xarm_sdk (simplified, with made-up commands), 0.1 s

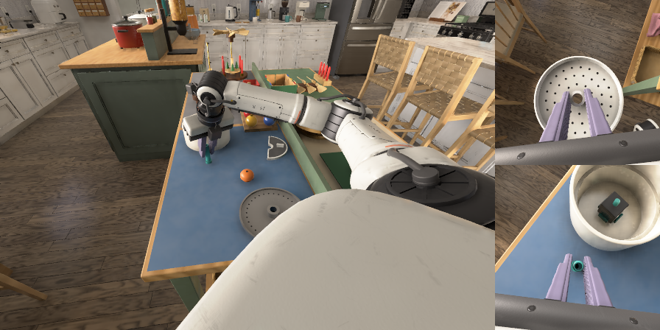R 551 -435 44, 38 -15 -91, -36 -93 0, 20. L 478 167 194, 39 -12 -91, -31 -95 0, 24. Base. Head -54 40. Camera 120 -69 445, 45 -62 -64, -81 -59 0
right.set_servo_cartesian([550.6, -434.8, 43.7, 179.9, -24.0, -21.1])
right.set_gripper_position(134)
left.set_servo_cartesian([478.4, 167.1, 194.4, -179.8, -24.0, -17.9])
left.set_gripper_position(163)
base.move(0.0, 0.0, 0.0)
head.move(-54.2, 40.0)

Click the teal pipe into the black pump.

right.set_servo_cartesian([550.5, -434.8, 43.9, 179.9, -24.0, -21.1])
right.set_gripper_position(1)
left.set_servo_cartesian([478.3, 167.1, 194.7, -179.8, -24.0, -17.9])
left.set_gripper_position(0)
base.move(-0.2, 0.0, 0.0)
head.move(-54.1, 40.0)
